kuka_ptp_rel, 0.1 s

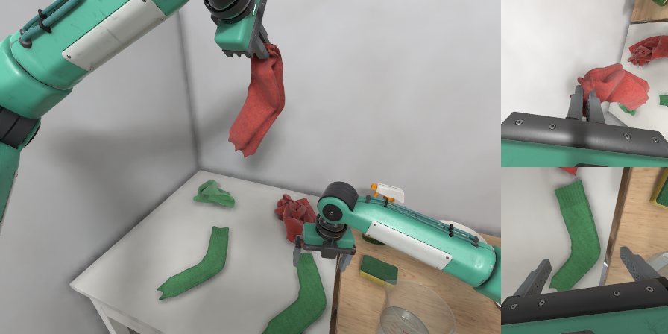R joints 73 28 -77 99 75 -94 63, 579 -71 874, 3 5 -100, 11 -99 -4, 110. L joints 115 33 -69 100 70 -85 -38, 637 99 1370, 82 -22 -53, -51 15 -85, 6. Torso joints 586. Base. Head 12 30. Camera 144 19 1402, 85 18 -50, 21 -98 0

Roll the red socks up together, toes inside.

R: PTP_REL {A1 -0.26, A2 0.12, A3 0.28, A4 -0.09, A5 -0.29, A6 1.72, A7 -4.13}
L: GRIP(5.1)
